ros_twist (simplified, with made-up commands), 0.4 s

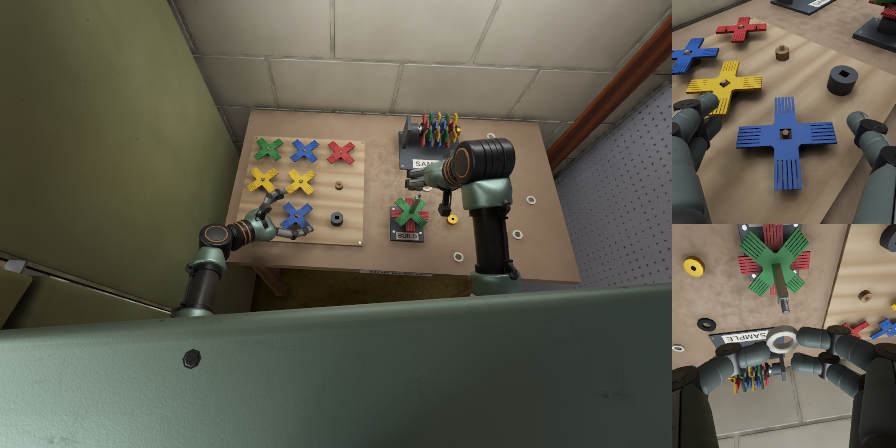R 482 -242 188, 39 7 -92, 11 99 11, 18, tips 0 -20 130, 12 18 131, -12 13 130. L 500 85 52, 54 -70 -47, -82 -56 -9, 113, tips 0 66 145, 12 -64 147, -12 -65 147. Base. Head -4 66. Camera 113 -3 809, 41 -3 -91, -7 -100 0

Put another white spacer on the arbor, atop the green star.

right_twist: {linear: {x: -0.003, y: 0.012, z: 0.004}, angular: {x: -0.01, y: 0.00, z: 0.02}}
right_gripper: {position: 0.016}
right_thumb: {thumb_x: 0.000, thumb_y: -0.003, thumb_z: 0.003}
right_index: {index_x: 0.000, index_y: 0.003, index_z: 0.002}
right_middle: {middle_x: 0.000, middle_y: 0.003, middle_z: 0.001}
left_twist: {linear: {x: 0.000, y: -0.001, z: 0.000}, angular: {x: 0.00, y: 0.00, z: 0.00}}
left_gripper: {position: 0.113}
left_thumb: {thumb_x: 0.000, thumb_y: 0.000, thumb_z: 0.000}
left_index: {index_x: 0.000, index_y: 0.000, index_z: 0.000}
left_middle: {middle_x: 0.000, middle_y: 0.000, middle_z: 0.000}
cmd_vel: {linear: {x: 0.000, y: 0.000}, angular: {z: 0.000}}
head: {pan: 0.00, tilt: 0.00}
